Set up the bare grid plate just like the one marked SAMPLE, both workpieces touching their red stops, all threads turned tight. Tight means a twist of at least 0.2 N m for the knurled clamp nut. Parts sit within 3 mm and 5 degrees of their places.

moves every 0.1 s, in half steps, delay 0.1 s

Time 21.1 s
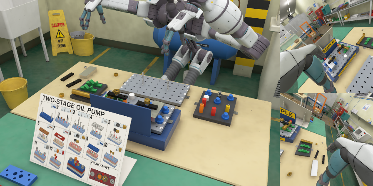C534 R430638646500600499429499430119t521486652i530630654m506630655e411630764 L539630542500600500572500569119t522514652i530370654m506370654e649645573

hold
B500498503
B499493511
B498487522
B497480533
B496474543
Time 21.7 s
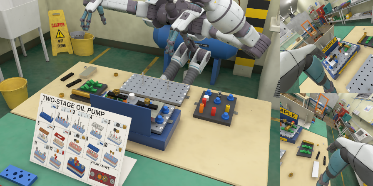C534 R432638642500600500432499427119t521486652i530630654m506630655e409630760 L545630543500600500569500572119t522514652i530370654m506370654e652645577

B496469551
B496466556
B496464558
B495464559
B495465558
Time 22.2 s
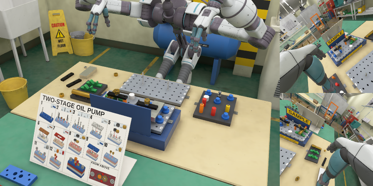C534 R442638628500600499447499415119t521486652i530630654m506630655e397630741 L573630553500600500554500584119t522514652i530370654m506370654e670645605

B496468555
B497471549
B497476541
B497481531
B498488520
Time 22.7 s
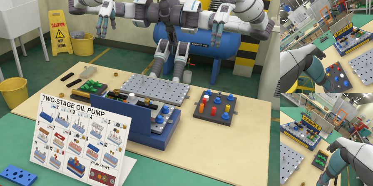C534 R454638617500600499463499407119t521486652i530630654m506630655e390630718 L596630566500600500538500593119t521514652i530370654m506370654e683645637

B499495509
hold
hold
hold
hold
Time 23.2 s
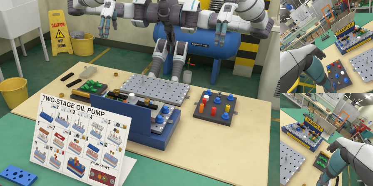C534 R456638615500600499466499406119t521486652i530630654m506630655e389630714 L600630568500600500536500593119t522514652i530370654m506370654e685645643

hold
hold
Li501500500
Li502500500m501500500
Li503500500m503500500
hold
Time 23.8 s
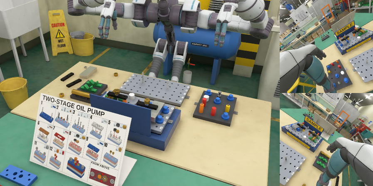C534 R456638615500600499466499406119t521486652i530630654m506630655e389630714 L599630568500600500536500593119t522514652i531371654m506370654e685645643

hold
hold
Li501500500
hold
hold
Ri501500500
Ri502500500m502500500
Ri503500500m503500500
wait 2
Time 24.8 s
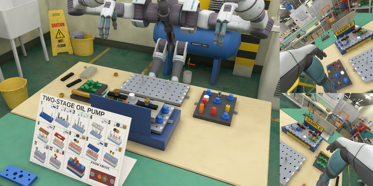C534 R456638615500600499466499406119t521486652i532629654m508630655e389630714 L599630568500600500536500593119t522514652i534371654m509370654e685645643

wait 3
R482500508500494500500t500503501i501494501m500497500 L498500486500502500500t500497501i500506501m500503500
R460500519499488498500t500506501i501491501m500493500 L495500469t500494501i500509501m500507500
R438500527499482498500t500509501i500489500m500491500 L491500458500504500500t500491501i500511500m500510500
R427502532501476497500t500510501i500490500m500490500 L490500454500506500500t500490501i500510500m500510500
R419502535500470496500t500510500i500490500m500489500e469532585 L491500447500506500500t500490500i500510500m500510500
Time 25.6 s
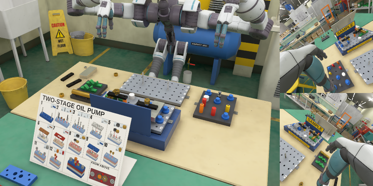C534 R449638619500600499473499404109t522493653i534620655m509624654e385633721 L599630563499600500537500593108t522507653i534380655m509377654e683645640

R418500536500466496500t500510500i500490500m500489500e472528590 L494500439500508500500t500489500i500510500m500510500
R418498538500464496500t500510500i500495500m500489500 L491500434499510498500t500490500i500511500m500511500
R424500535500462496500t500504500i500495500m500495500 L489502428497510499500t500490500i500511500m500511500
R427502532500462496500t500504500m500495500 L490512425497510499500t500489500i500511500m500511500
R428502529502464495500t500503500i500498500 L490522427498512501500t500490500i500511500m500511500
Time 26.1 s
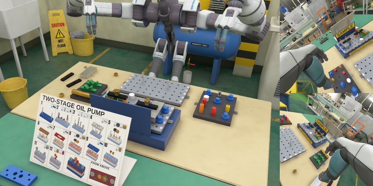C534 R428638628503600499504499400080t522507654i534607655m509608654e379641742 L596630547500600501544500590076t522491654i534397655m509394654e674644632

R430504530502464495500t500499500m501500500 L491534434498514501500t500491500i500511500m500511500e475508479
R434510529502464495500t500505500i500497500m500497500e496512533 L493542442500514500500t500491500i500506500m500511500e479508483
R436514528503464496500t500501500i500499500m500499500 L492552451499514498500t500491500i500505500m500510500
R438520527503462496500t500502500i500499500m500498500 L493560457497514499500t500490500i500504500m500505500
R439530526503462496500i500502500m500501500 L495570465498514501500t500497500m500503500
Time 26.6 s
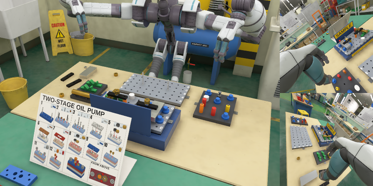C534 R411639637506600502537499407073t522511654i534604655m509604655e378645752 L593639530500600501555499583045t522476654i534411655m509411655e666646626

R443536524503464496500 L497574470498514501500t500496500
R449546524504464498500i500501500 L496574478498514501500t500496499i500503499m500504499
R453554522504462498500 L499574483500514500500t500499500i500501500m501501500e507526506
R457562518504462498500e500514496 L500576485500514500500t500499500i500499500e507526506
R465570514505464497500e501514493 L499578487500512500500e507528506
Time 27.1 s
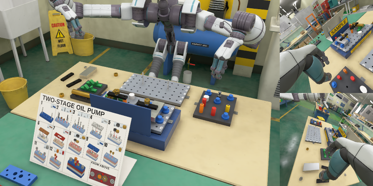C534 R396650643507600505566499425074t522511654i534605655m509605655e377650755 L592658523500600500565500576033t522469653i534416654m509416654e666654625

R472578511505464497500e501518488 L498578490500512500500i500499500m500499500e508530507
R477586508504464498500e500524487 L499576494500512500500e509528509
R484586508504468500500e501524488 L500574496500510500500
R491580504504472500500e502524486 L500570496498510501500
R496570502504478498500e501518484 L499568498500508500500
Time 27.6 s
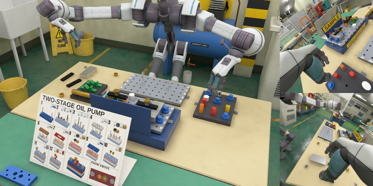C534 R389670647507599510586499450074t522511654i534605655m509605655e377655753 L592678520500600500573500568035t522469653i534414654m509414654e667661627

R498556501502484499500 L502562499500506500500
R498532501 L500556500501504502500
R500510500501496502500 L500548500
L500540500500502500500
R500500500 L500534500
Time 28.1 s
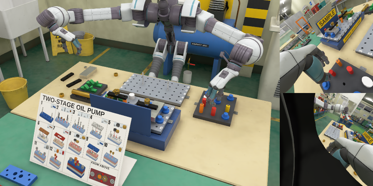C534 R388682647506599513592500461074t522511654i534605655m509605655e377659751 L591694520500600500577500564035t522469653i534414654m509414654e669667628

L500520500
L500508500
hold
hold
L499514498
L499528498501502502500
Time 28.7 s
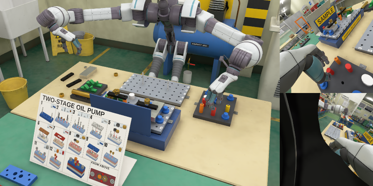C534 R388682647505599513592500461074t522511654i534605655m509605655e377659751 L592698520500600500577500564035t522469653i534414654m509414654e669669629

L499534498
L500528500
L500516500
hold
hold
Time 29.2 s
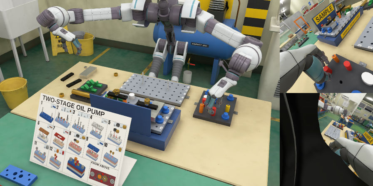C534 R388682647505599513592500461074t522511654i534605655m509605655e378659751 L591705519499600500578500563035t522469653i534414654m509414654e669671629

Lt500498500i500501500m500502500
Lt500495500i500505500m500505500
Lt500495500
Lt499495500i500505500m500505500
Lt499496500i500505500m500505500
Lt500496500i500505500m500505500
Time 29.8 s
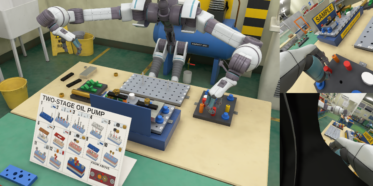C534 R388682647505599513592500461074t522511654i534605655m509605655e377659751 L591705519499600500578500563025t522464653i534419654m509419654e669671629

Lt500495500i500505500m500505500
Lt500495500i500505500m500505500
Lt500501500i500505500m500502500
Li500505500m500500499
L500502500t501492498i499502499m499504498
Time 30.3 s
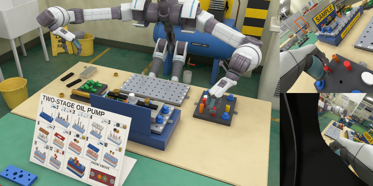C534 R388682647505599513592500461074t522511654i534605655m509605655e378659751 L591705519499600500578500563015t521461654i534426655m509425655e669671629

Lt501484496i499503498m499506498
L500498500
L500486500i499505498
L500470500t500489497
L500448500t500488496m500507497e497478495
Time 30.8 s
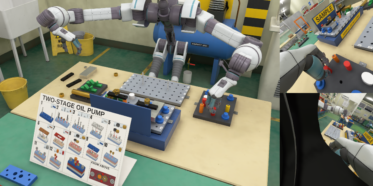C534 R388682647505599513592500461074t522511654i534605655m509605655e377659751 L591705519499600500578500563012t522458653i534426654m509425655e669671629

L496432502500502500500i499506498m500508497e494474492
L479420512500506500500t501486496i499507498e490472487
L457420522500510500500t501484495m500509496e484476485
R500500500 L433434536500514500500e482482484
L414452547500518500500e475490481
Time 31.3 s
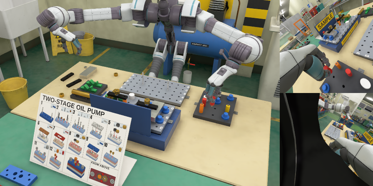C534 R388682647505599513592500461074t522511654i534605655m509605655e378659751 L587687522499600500580501560012t522458653i534427654m509425655e667665627

L404472554500520500500e473498480
L402482555500520500500e470500479
L400490555502522499500e468502479
L399496554503524501500e463504478
L399498554501524502500e460506477
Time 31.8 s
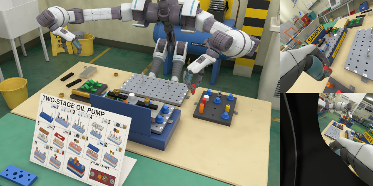C534 R388682647505599513592500461074t522511654i534605655m509605655e377659751 L563680536500600500589500545011t522458653i534427654m509426655e660664622

L400500555501524502500e455510475
L401500557500526500500e450508473
L400500555500526500500e448506474
L399498554501526502500e446504474
L400500555503526501500
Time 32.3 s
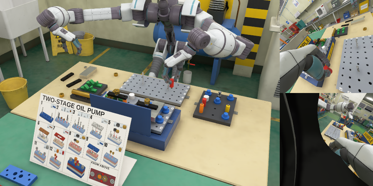C534 R388682647505599513592500461074t522511654i534605655m509605655e378659751 L537679551500600500597500523011t522458653i534427654m509426655e648666616

L400498555502526499500
L400500555500524500500
L400500555501522502500e432502477
L400502555501522502500e431502479
L400506555500522500500e424502480
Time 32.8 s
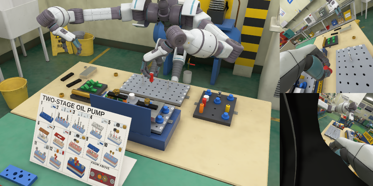C534 R388682647505599513592500461074t522511654i534605655m509605655e378659751 L514680564500600500600500503011t522458653i534427654m509426655e630667609

L402518555500520500500e426508484
L410532549501516502500e435516488
L426548541501514502500
L455560526500510500500t500484495
L479564512500506500500
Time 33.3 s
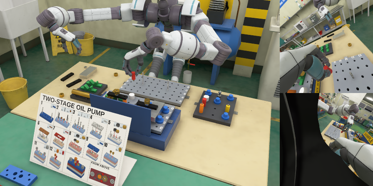C534 R388682647505599513592500461074t522511654i534605655m509605655e377659751 L489685578500600501599500486011t522458653i534427654m509426655e613670605

L495558503501504502500
L501546502
L500526500
L500508500
hold
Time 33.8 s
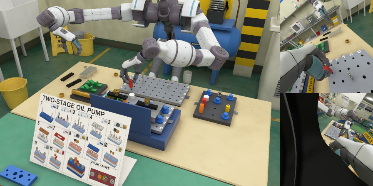C534 R388682647505599513592500461074t522511654i534605655m509605655e378659751 L485700581500600501598500481011t522458653i534427654m509425655e611678607

hold
L504500503499500503500
L506502504497500504500
L505504502497500504500
L504504500
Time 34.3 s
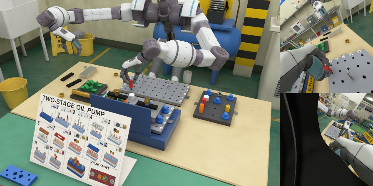C534 R388682647505599513592500461074t522511654i534605655m509605655e377659751 L485700581498600500598502481011t522458653i534427654m509425655e613679607

L502506499
L500506500
L498508501
L500512500e503498501
L500514500
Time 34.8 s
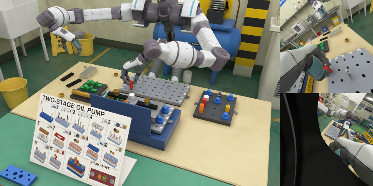C534 R388682647505599513592500461074t522511654i534605655m509605655e377659751 L485702581497600500598502481011t522458653i534427654m509425655e614680607

L500512500
L500510500
L500504500t499485495i498507497
hold
hold
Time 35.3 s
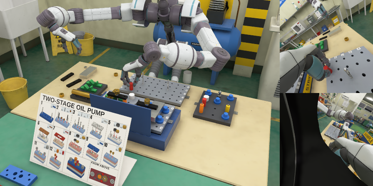C534 R388682647505599513592500461074t522511654i534605655m509605655e378658751 L485704581497600500598502481011t522458653i534427654m509426655e614680608

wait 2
Lt500492498i499503499m500504498
L500498500t500499500i500500501m500501500
Lt500501500i500499500m500499500
L500494500
L500482500t500500499i500499499m500499499
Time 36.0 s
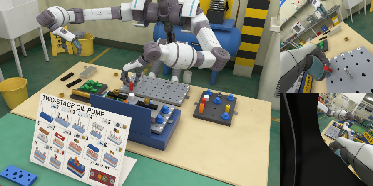C534 R388682647505599513592500461074t522511654i534605655m509605655e378658751 L485704581497600500598502481015t521460653i534426654m509424655e614680608

L496466500t500501500m500499500
L479454499500502500500t500504500i500495500m500495500
L455454499500504500500t500508500i500491500m500491500
L424470498500506500500t500510500i500488501m500490500
L402486497499508498500t500511500i500488501m500489500e400478489
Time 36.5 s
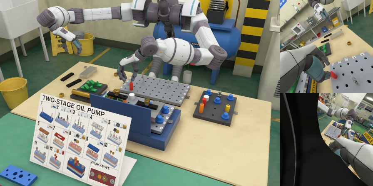C534 R389682647505599513592500461074t522511654i534605655m509605655e378658751 L479695581497600500598503479028t521466653i534419654m509417654e609676606

L388496497499512498500t500511500i500488500m500489500e387476493
L385498499499514498500t500511500i500489500m500489500e377478500
L383500499500514500500t500508500e374480508
L382500498498512501500t500505500e373478515
L384502497497512499500e370472523
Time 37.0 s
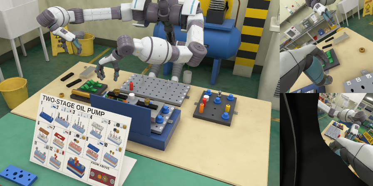C534 R388682647505599513592500461074t522511654i534605655m509605655e378659751 L450694581499600501595502468059t521481653i534402655m509402654e578671606

L388506497497512499500e373470531
L400512498498510501500
L418522499498508501500
L445534499e441488525
L471538498496502500500e475490512
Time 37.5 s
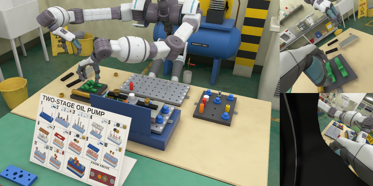C534 R388682647505599513592500461074t522511654i534605655m509605655e377659751 L424697581500600502591501459061t521483653i534402655m509401654e546665614

L489528496e495496503
hold
hold
hold
L500514500501500502500e503500496
